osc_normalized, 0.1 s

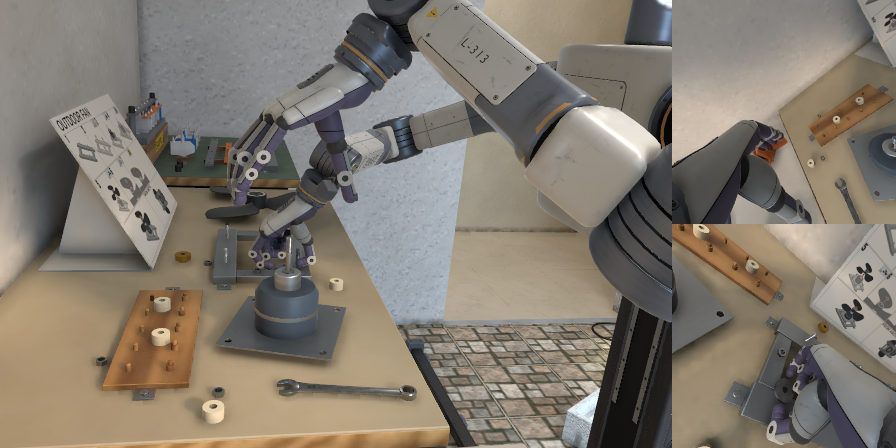R 543 -191 9, -12 0 -99, 99 -11 -12, 25, tips 17 19 106, 16 74 108, 6 44 74, -10 40 66, -22 39 60. L 567 187 258, 0 0 -100, -100 0 0, 96, tips 15 12 123, 21 -106 124, 4 -106 125, -13 -107 122, -28 -104 102. Base. Camera 625 777 414, -16 -94 -31, -99 15 6

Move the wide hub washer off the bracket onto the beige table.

[0.000, 0.000, 0.000, 0.000, 0.000, 0.000, 0.62, 0.000, 0.000, 0.000, 0.000, 0.000, 0.000, 0.000, 0.000, 0.000, 0.000, 0.000, 0.000, 0.000, 0.000, 0.000, 0.000, 0.000, 0.000, 0.000, 0.000, 0.000, -1.00, 0.000, 0.000, 0.000, 0.000, 0.000, 0.000, 0.000, 0.000, 0.000, 0.000, 0.000, 0.000, 0.000, 0.000, 0.000, 0.000, 0.000, 0.000]
